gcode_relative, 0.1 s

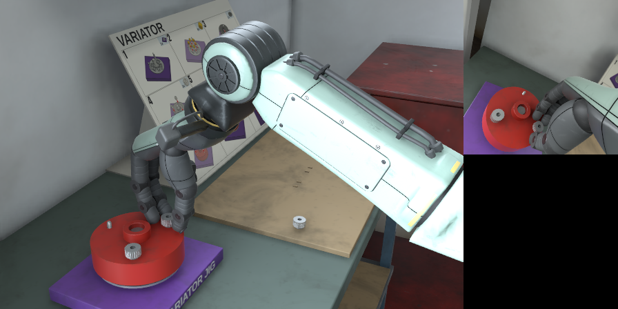R 612 -53 891, 0 0 -100, 96 -29 0, 21, tips 19 36 148, 31 76 150, 8 77 150, -13 48 79. Camera 238 451 1278, 44 -79 -43, -88 -48 0

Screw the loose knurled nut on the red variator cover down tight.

G91 G1 X0.1 Y-0.7 Z0.3 A-0.1 B-0.1 C7.1 S12.5
